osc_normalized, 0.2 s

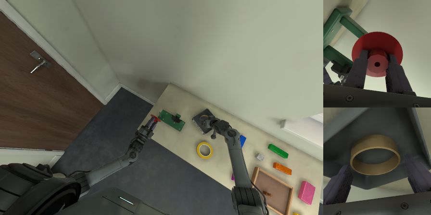R 579 -187 43, 41 25 -88, -52 86 0, 88. L 410 159 105, 99 -17 0, 9 52 85, 33. Base. Camera 213 22 931, 35 14 -93, 38 -92 0

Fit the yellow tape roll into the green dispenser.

[-0.096, -0.046, 0.164, -0.006, 0.017, -0.014, -0.02, 0.000, 0.000, 0.000, 0.000, 0.000, 0.000, 0.55, 0.000, 0.000, 0.000]
